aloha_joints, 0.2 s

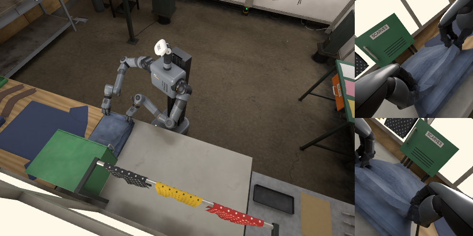R joints 8 67 -23 120 50 -36 16, 575 -242 910, 26 15 -95, 83 47 30, 4, tips 18 41 121, 25 61 126, 6 64 126, -13 53 119. L joints 46 23 -77 114 -5 -102 94, 487 -61 907, 29 3 -96, -95 -12 -29, 4, tips 17 -43 121, 25 -62 125, 6 -65 125, -14 -59 120. Torso joints 643. Base. Camera 849 749 2290, -41 -31 -86, -66 75 5
[0.810, 0.400, -1.342, 1.986, -0.084, -1.780, 1.640, 0.04, 0.017, -0.043, 0.121, 0.025, -0.062, 0.125, 0.006, -0.065, 0.125, -0.014, -0.059, 0.120, 0.139, 1.163, -0.407, 2.098, 0.867, -0.628, 0.280, 0.05, 0.018, 0.041, 0.121, 0.025, 0.061, 0.126, 0.006, 0.064, 0.126, -0.013, 0.053, 0.119, 0.643, 0.000, 0.000, 0.000]

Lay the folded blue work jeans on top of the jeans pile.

[0.808, 0.396, -1.341, 1.990, -0.080, -1.799, 1.636, 0.36, 0.017, -0.018, 0.124, 0.026, -0.076, 0.125, 0.006, -0.076, 0.125, -0.015, -0.075, 0.121, 0.131, 1.174, -0.399, 2.099, 0.870, -0.630, 0.280, 0.36, 0.017, 0.017, 0.123, 0.026, 0.076, 0.125, 0.006, 0.076, 0.125, -0.015, 0.072, 0.120, 0.643, 0.000, 0.000, 0.000]
